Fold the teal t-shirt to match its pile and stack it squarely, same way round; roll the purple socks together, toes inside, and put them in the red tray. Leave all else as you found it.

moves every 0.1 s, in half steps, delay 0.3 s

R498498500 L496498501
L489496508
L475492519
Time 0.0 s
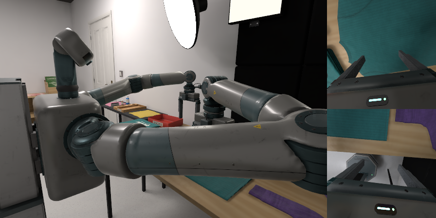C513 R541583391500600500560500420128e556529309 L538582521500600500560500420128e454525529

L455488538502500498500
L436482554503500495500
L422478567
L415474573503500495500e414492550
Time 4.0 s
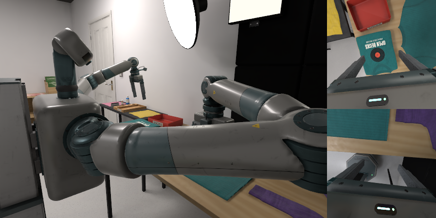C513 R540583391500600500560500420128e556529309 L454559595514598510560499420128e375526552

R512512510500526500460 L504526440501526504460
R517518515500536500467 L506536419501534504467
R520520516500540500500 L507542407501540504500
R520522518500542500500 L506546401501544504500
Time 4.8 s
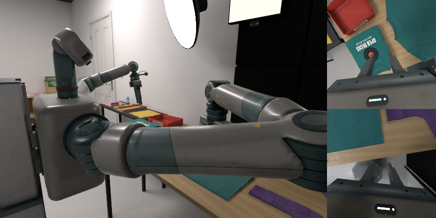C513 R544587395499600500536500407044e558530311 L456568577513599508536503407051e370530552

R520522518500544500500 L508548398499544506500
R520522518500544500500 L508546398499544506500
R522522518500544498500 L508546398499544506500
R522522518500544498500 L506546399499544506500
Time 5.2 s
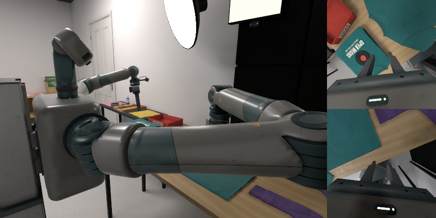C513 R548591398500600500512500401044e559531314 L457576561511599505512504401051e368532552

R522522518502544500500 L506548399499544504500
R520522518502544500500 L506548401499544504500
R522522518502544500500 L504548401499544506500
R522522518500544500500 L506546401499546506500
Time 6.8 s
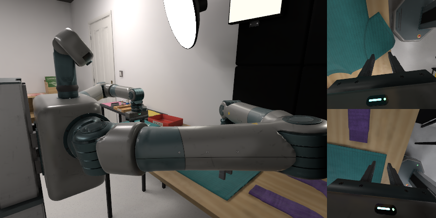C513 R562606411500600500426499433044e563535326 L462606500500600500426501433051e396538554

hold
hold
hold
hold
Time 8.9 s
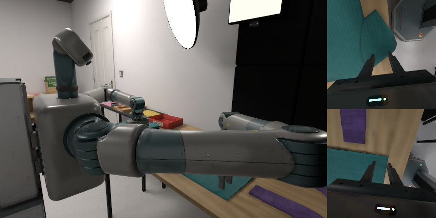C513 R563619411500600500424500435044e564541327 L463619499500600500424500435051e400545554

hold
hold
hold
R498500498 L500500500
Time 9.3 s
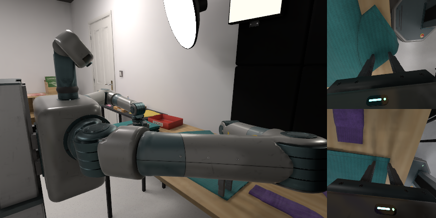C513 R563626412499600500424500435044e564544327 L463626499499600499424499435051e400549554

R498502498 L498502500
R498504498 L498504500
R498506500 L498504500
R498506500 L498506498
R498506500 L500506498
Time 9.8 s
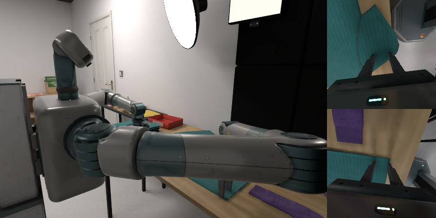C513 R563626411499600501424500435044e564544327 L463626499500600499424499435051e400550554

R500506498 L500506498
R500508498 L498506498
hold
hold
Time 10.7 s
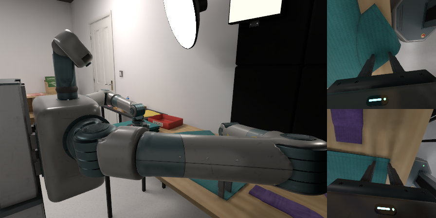C513 R563627412500600501424501435044e564545327 L463627499500600500424500435051e400550554

R510504508500500500490 L510504510500500500490
R510504508500500500490 L510504510500500500490
R510504508498500500493 L510504510500500500490
R510504508500500500493 L512504510500500500490
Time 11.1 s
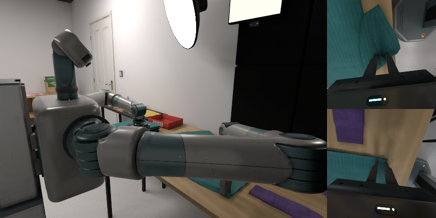C513 R564627412500600501424500435024e564545328 L465627500500600500424500435030e400550554

R509504506 L510504508500500500495
L505504505500500500495
hold
hold
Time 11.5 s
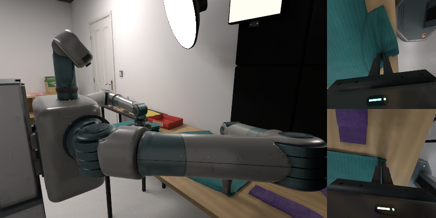C513 R566627414500600500424500435005e565545330 L466627502500600500424500435010e401550554

L500504500
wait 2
R502496502498500500500 L505484505
R505486503 L512462510
R507478507 L517446515
R507472507 L520438516
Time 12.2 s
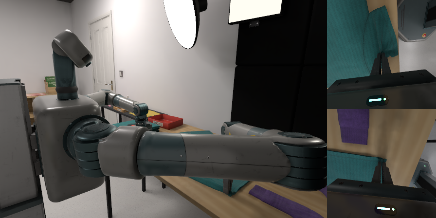C513 R566627414500600501424501435005e565545330 L467627502500600500424500435004e401550554

R508470509 L522438520
R510472510 L527440523
R513474512 L530444527
R515476511 L532448528
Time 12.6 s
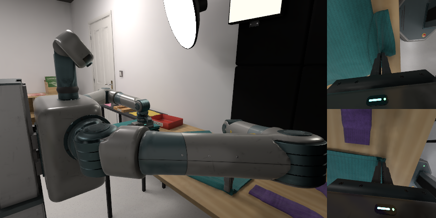C513 R568625415500600500424500435005e565544331 L470621505499600500424499435004e401547554

R515478511 L535452530
R515478513 L537456531
R517480515 L540458535502500498500e521476494
R518482517 L542464536
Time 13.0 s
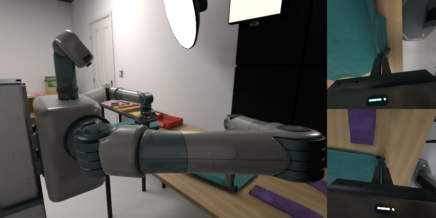C513 R570621417500600500424500435005e565542333 L475612509500600500424499435004e403542554

R518486517 L545470538
R518488517 L545474540
R520490516 L547480539
R520492516 L547486539
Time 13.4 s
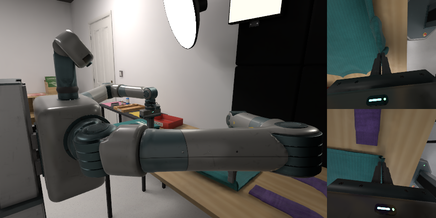C513 R573618420500600500424500435005e565541335 L481605514500600500424500435004e405539553

R520494516 L547492539
R520496516 L547498541
R520498516 L547504541
R520502516 L545510542
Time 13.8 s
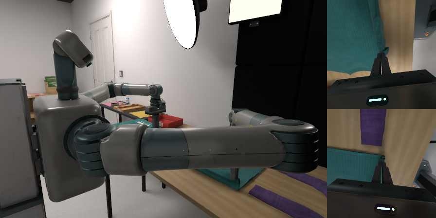C513 R576616423500600500424500435005e566540338 L489601521500600500424500435004e410537552

R518504517 L545514540e539504490
R518506517 L543520538
R518508517 L542526536
R517510515 L542530534
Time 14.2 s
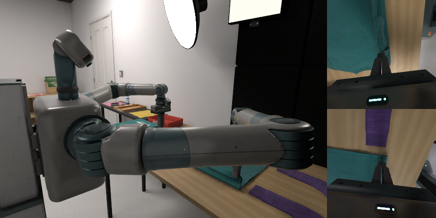C513 R580616425500600500424500435005e566541342 L497602528500600500424500435004e415538551

R515512515 L537536533
R515514513 L535538532
R515516511e501502526 L533542530
R512516510e501502526 L530546528
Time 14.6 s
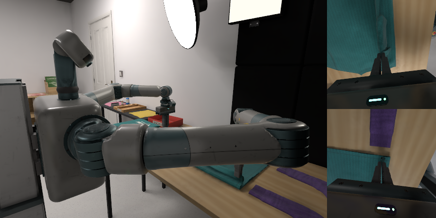C513 R583618428500600500424500435005e567541345 L504606534500600500424500435004e420540550

R512516510e502508520 L530548525
R510518510 L525550521
R508520509 L522554520
R507522505 L517554515
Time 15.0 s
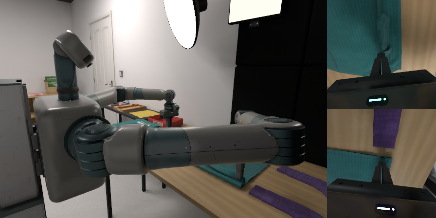C513 R585621430500600500424499435005e567542348 L510613539500600500424500435004e425544548

R503514504 L512538510
hold
hold
hold
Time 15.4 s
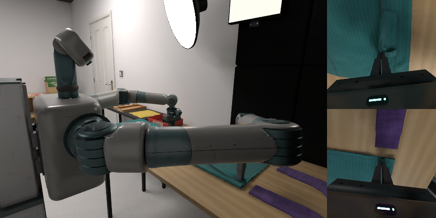C513 R587624432500600500424500435005e567544350 L514622543500600500424500435004e429548547

hold
hold
hold
R502498502500500500539 L500498502500500500540
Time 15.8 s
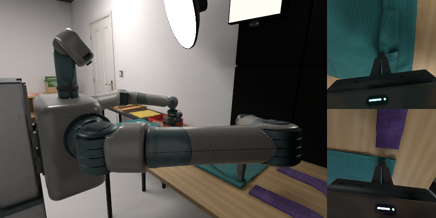C513 R587625432500600500424500435005e567544350 L515624543500600500424500435004e430549547

R505498505 L505498505500502500540
R510496508 L510496508500502500535
R513492512 L513492512
R515484515 L515484513
R515474515 L515474513
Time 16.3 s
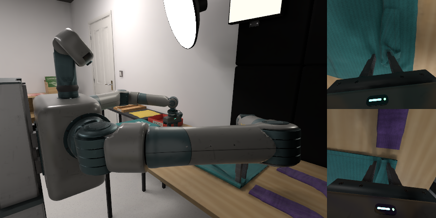C513 R588625433500600500424500435044e567545351 L516624544500600500424500435051e430550547

R513458514 L515460513
R512442510 L510442510
R510420508 L510422508
R508406509 L507406507
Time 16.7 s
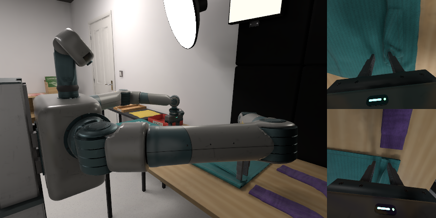C513 R591623435500600500424499435044e567544354 L518622546500600500424500435050e432549546

R505396505 L507396505e518448488
R503394504 L505394503e516442487
R502406502 L500406502e518450488
R500422500 L500422500
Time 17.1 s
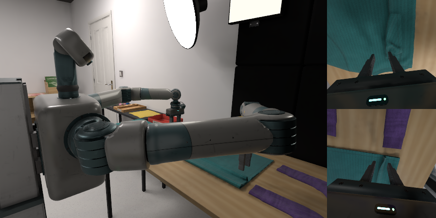C513 R593610437500600500424500435044e567539355 L520610548500600500424500435050e434544545

R500450500 L498450500
R498474500
hold
hold
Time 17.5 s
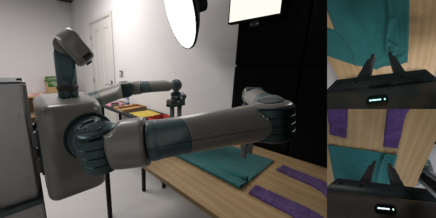C513 R593596437500600500424500435044e566532356 L521595548500600500424500435050e435535543

L498496498
hold
hold
R498498498
B504500501
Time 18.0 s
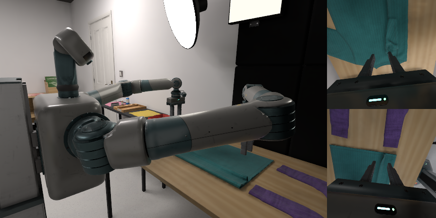C513 R593594437500600500424500435044e565530357 L521593548500600500424500435050e435534543

B512499502
B520498503
B528498504
B534498505
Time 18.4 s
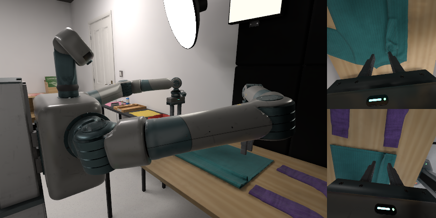C513 R594593438500600500424500435044e566530357 L521593549500600500424501435050e436534543

B540497505
B544497506
B548497507
B549497507
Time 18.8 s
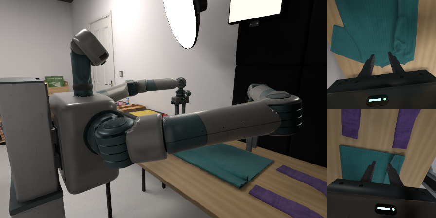C513 R605594448500600500425500434044e576530365 L530593558500600500425500434050e444534550

B550496507
B549497507
B546497507
B542497507
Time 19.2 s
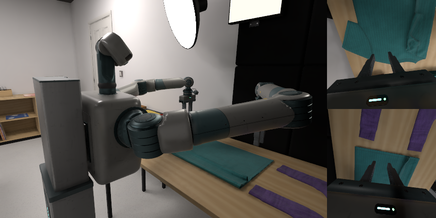C513 R621594464500600500426500432044e594530380 L545593572500600500426500433050e458534562

B538497506
B532498505
B525498503
B517499502
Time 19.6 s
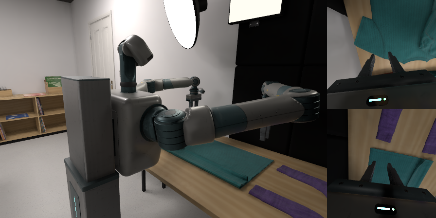C513 R636594479500600500428500431044e611530395 L557593586500600500428500431050e471534574

B509500501
hold
hold
hold
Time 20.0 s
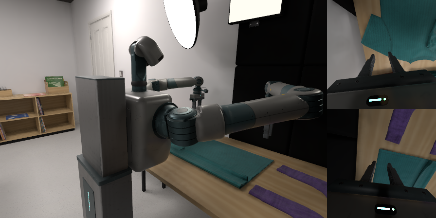C513 R644594486500600500429499430044e621530403 L564593592500600500428500430050e479534581

hold
hold
R500506498500500500496 L506506501500500500492
R496514493500502500500 L514514499500502500500
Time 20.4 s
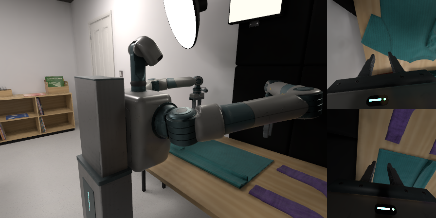C513 R643593486500600500429500430044e621530404 L564593592500600500428500430050e479534582

R498526488 L529528500
R499538486500504500500 L541540500500504500500
R499546486500504500500 L547546502
R499548486500504500500 L551550502500504500500
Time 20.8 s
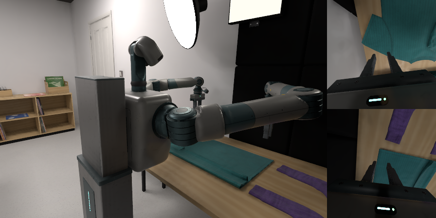C513 R643595486500600500428500430040e621531404 L565595593500600500428500431042e480534581

R499548486500504500500 L551548502502504500500
R497546484500504500500 L551550502502504500500
R497548484502506500500 L549550502502504500500
R497548484 L549548502500504498500
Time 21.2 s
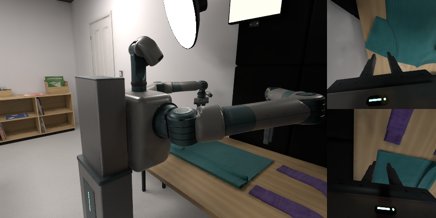C513 R644603484500600500427500432040e622534402 L573602593500600500427499432042e488538578

R499540486500504500500 L541542502500504498500
R498532490 L533532501
R497518495500502500500 L518520500502502500500
hold
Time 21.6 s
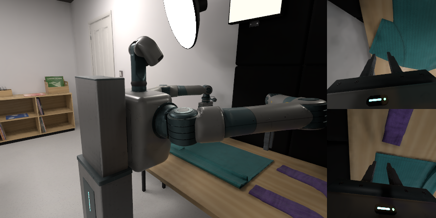C513 R644611481500600500425500434040e623538399 L582611594500600499425499434042e498543572

R498500498
hold
hold
hold
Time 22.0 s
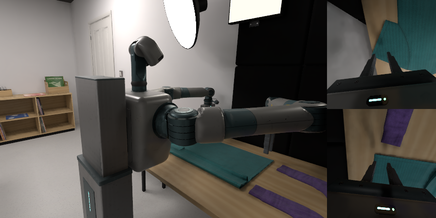C513 R644614481500600500424500435040e623540398 L586614594500600500424500435042e504546568

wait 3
R498520502500500498500 L496520501
R501544504 L496544501
R503564505 L496566501e511538492
R503568505 L498568500500500498500e513536493
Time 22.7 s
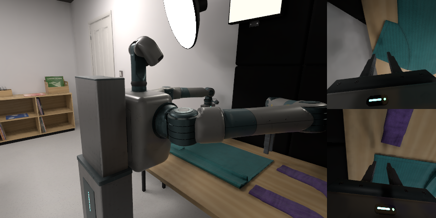C513 R644614481500600500424500435040e623541398 L586614594500600500424500435042e504546568

R501548504e500520518 L498548500
Re499510513 L496524499e503516495
hold
hold
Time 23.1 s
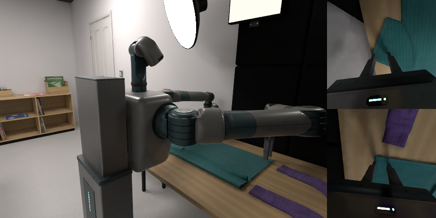C513 R645624482500600500424500435040e623545399 L586624594500600500424500435042e504551568

hold
hold
R498500498 L498500500
R498502498 L498502498
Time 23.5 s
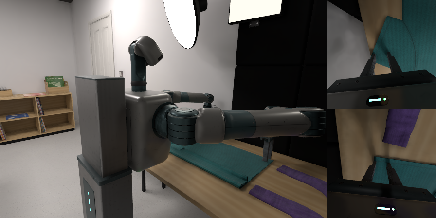C513 R645626482500600500424500435040e623546400 L585626594501600500424500435042e503552569

R498504498 L498504498
R498506500 L498506498
R498506500 L498506498
R498508500 L498506498
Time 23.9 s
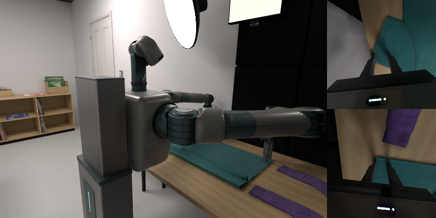C513 R645627482500600500424500435040e623546400 L586627594501600500424500435042e503552569

L498506498
hold
hold
hold
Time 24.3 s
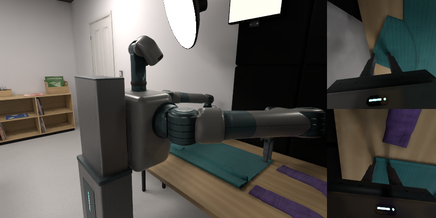C513 R645627482500600500424500435040e623546400 L586627594501600500424501435042e504553568

R498506498500500500490 L498506498500500500490
R495506497500500500490 L493506495500500500490
R493506493500500500490 L491506494500500500490
R490504492500500498490 L488506492498500500490
R488504490500500498490 L488506490498500500490
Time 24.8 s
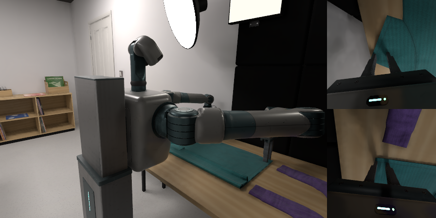C513 R645627482500600500424500435031e623546400 L586627594501600500424501435033e504553568

R488504490500500500490 L486506491500500500490
R488506490500500500493 L486504491500500500491
R488506490500500500495 L486506491500500500494
R488506490 L486506491
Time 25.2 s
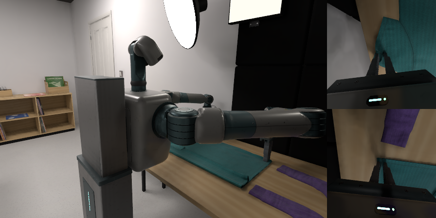C513 R643627481501600500424500435011e623546399 L584627593501600500424500435013e502553569

R490504492
hold
R495506495498500500490 L493504497
hold
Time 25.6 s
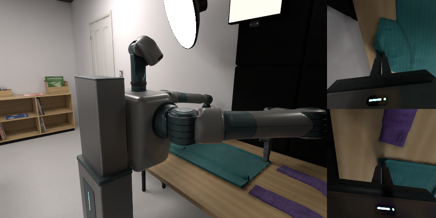C513 R642627480501600500424501435005e623546397 L583627592501600500424501435005e499553571

R497506496
hold
hold
hold
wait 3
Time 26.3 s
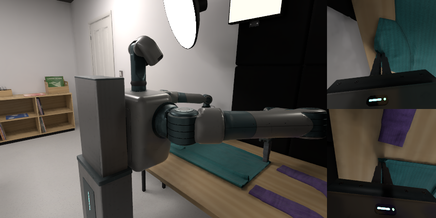C513 R642627479501600500424500435004e623546397 L582627591501600500424501435005e499553572

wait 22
R495496495502500500500 L491482494498500502500
R493488493505500497500 L483458487
R490480490507500494500 L478438482
R486472491509500492500 L473428479500498502500
R486468491508502490500 L468428476
R486470491508500490500 L468430476
R486474491508500490500 L466434472
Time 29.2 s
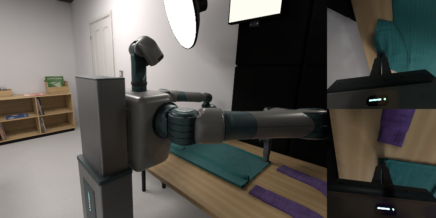C513 R641626479502600502424502435004e623546394 L581623590500600500424500435005e497550573

R485476489509500492500 L463436471e466464515
R485476489507500493500 L460438465
R485476487507500493500 L456440464
R483476485506500491500 L455444462
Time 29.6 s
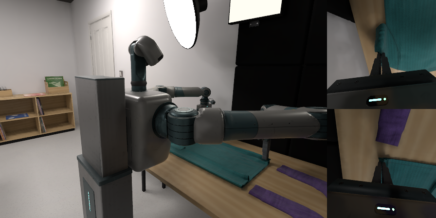C513 R639622477507600506424510435004e623544389 L576612586499600500424500434005e491545577

R481478486508500490500 L454448463
R480480484508500490500 L451454459
R480482484509500492500 L448456458
R480484484509500492500 L446460456
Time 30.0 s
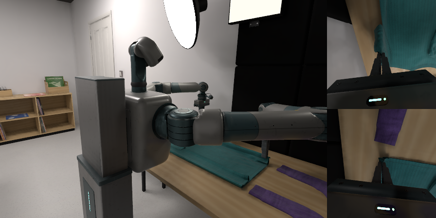C513 R637618475512599510425516436004e623543383 L570602581500600500424500434005e485539580

R478486484509500492500 L446466456
R478488484506500491500e497494474 L446470454e464482512
R478490484506500491500e496494472 L444474454
R478490484506500491500 L441480453
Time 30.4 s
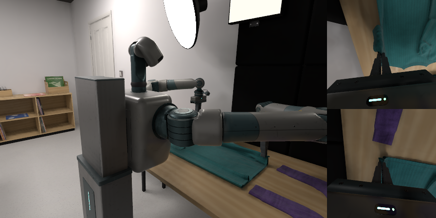C513 R634616473517597515426522437004e622542377 L562595574500600500424500434005e478535582

R478494482508500490500 L441486453
R478496482508500490500 L443492452
R478498482509500492500 L443496452
R478498482509500492500 L443502452
